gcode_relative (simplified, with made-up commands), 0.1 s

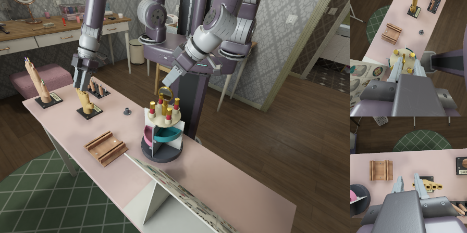R 350 -404 204, 48 -14 -86, -28 -96 0, 31. L 371 -17 333, -9 -52 -85, -98 18 -1, 32. Base. Camera 871 96 618, -74 -12 -66, -24 97 9

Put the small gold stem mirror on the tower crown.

T2 G91 G1 X-18.4 Y11.6 Z4.4 A0.0 B-0.2 C0.2 S32.4
